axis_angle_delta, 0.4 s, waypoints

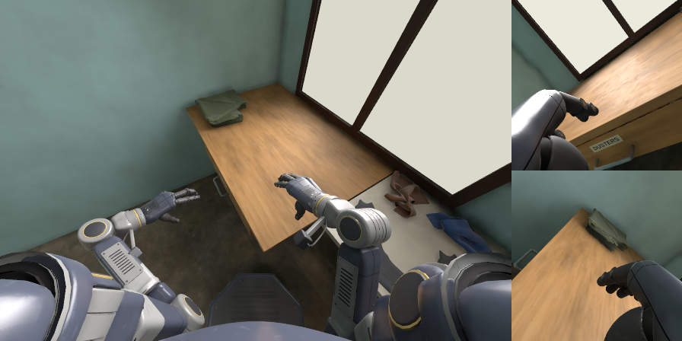R 361 -99 926, 27 15 -95, 83 46 31, 96, tips 15 -12 123, 21 106 124, 4 106 125, -13 107 121, -28 104 102. L 379 253 829, 36 -37 -85, -60 61 -52, 96, tips 15 12 123, 24 -104 125, 6 -106 125, -10 -40 66, -21 -39 60. Base. Head 0 52. Camera 107 1 1398, 62 0 -79, 0 -100 0

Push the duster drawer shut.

right position: -0.2 0.2 0.5; rotation: -0.02 -0.26 -0.97 0.6; thumb: 0.0 0.0 0.0; index: 0.0 0.0 0.0; middle: 0.0 0.0 0.0; ring: 0.0 0.0 0.0; little: 0.0 0.0 0.0
left position: -0.6 0.8 1.2; rotation: 0.64 0.70 0.33 1.5; thumb: 0.0 0.0 0.0; index: 0.0 -0.2 0.0; middle: 0.0 0.0 0.0; ring: 0.0 0.0 0.0; little: 0.0 0.0 0.0
base: 0.0 0.0 0.0
